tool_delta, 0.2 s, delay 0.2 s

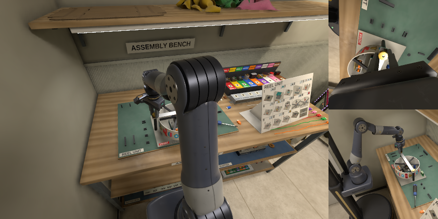R -52 527 505, 0 100 0, -77 0 64, 26. Base. Camera 688, 0 70 72, 100 0 0

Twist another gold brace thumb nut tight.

R500500500500501611494 B500500500
